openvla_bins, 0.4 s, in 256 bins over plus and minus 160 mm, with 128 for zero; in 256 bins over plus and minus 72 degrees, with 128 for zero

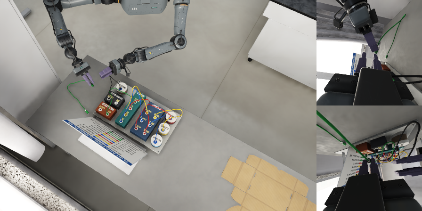R -415 -140 1550, 50 82 27, 76 -57 31, 12. L -347 -187 1556, -78 55 -29, -5 42 91, 20. Base. Camera 2249, 4 -42 -91

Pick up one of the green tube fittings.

136 89 122 128 129 130 1 128 128 128 128 128 128 54 128 128 128
